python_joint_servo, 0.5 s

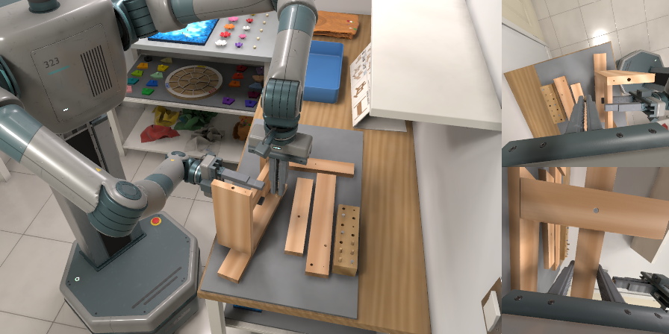R joints 69 -9 -128 101 -24 -105 -153, 556 196 949, 95 32 0, 0 0 100, 50. L joints 110 29 -115 93 -73 75 -8, 646 161 1065, 0 1 -100, -91 -41 0, 6. Torso joints 770. Base. Camera 1070 -376 1818, -49 51 -71, 73 68 -1
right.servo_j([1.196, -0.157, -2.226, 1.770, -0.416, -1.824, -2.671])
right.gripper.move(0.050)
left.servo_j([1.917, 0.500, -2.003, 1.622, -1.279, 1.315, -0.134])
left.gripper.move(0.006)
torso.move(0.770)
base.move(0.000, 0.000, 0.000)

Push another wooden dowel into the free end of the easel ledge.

right.servo_j([1.198, -0.158, -2.227, 1.771, -0.415, -1.824, -2.674])
right.gripper.move(0.040)
left.servo_j([2.039, 0.447, -1.909, 1.793, -1.189, 1.367, 0.021])
left.gripper.move(0.000)
